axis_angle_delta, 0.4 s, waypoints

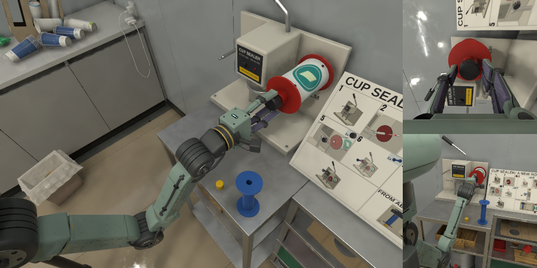R 873 -90 1014, 100 4 0, 0 -4 -100, 51. Base. Camera 509 -387 1446, 30 59 -75, 81 -58 -13

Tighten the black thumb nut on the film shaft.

rotation: 1.00 0.04 0.00 49.0; gripper: 3.6
base: 0.0 0.0 0.0
